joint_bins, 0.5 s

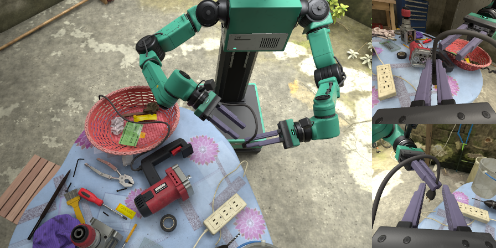R joints 42 62 -32 97 -64 48 -49, 544 -128 218, 54 78 -33, 83 -56 3, 33. L joints 56 16 -35 82 98 -62 150, 572 -93 192, 12 -97 -21, -95 -17 26, 7. Torso joints 579. Camera 950 -294 936, -51 1 -86, 2 100 0

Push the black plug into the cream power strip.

158 111 115 83 142 213 82 115 106 129 143 145 153 112 77 0 128
